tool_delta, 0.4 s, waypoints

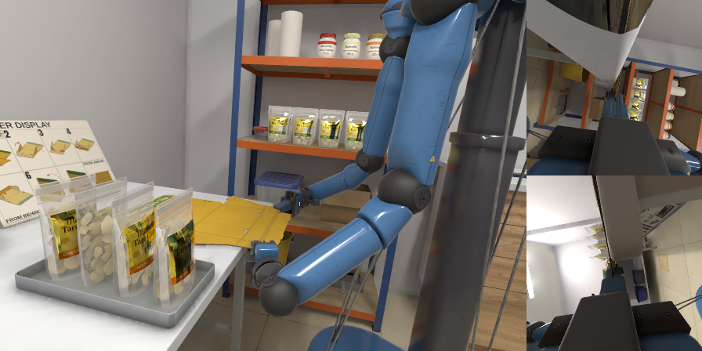R 82 339 1023, -61 5 -79, 1 100 5, 2. L 8 339 701, -21 5 98, 1 -100 5, 2. Base. Camera 1092, 2 21 98, 100 -8 0

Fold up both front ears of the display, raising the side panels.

R499491501469500485498 L500509501531500515498 B500500500
